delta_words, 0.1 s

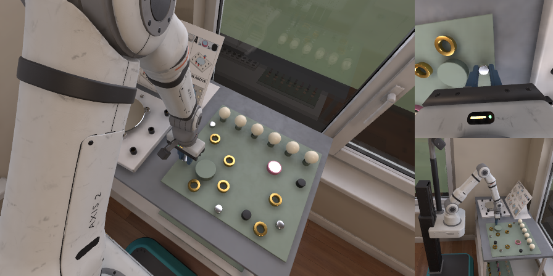R -20 636 346, 0 100 0, -84 0 55, 23. Base. Camera 671, 7 82 56, 100 -8 0

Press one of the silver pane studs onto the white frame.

R left 14 up 41 away 12 close 23 B500500500
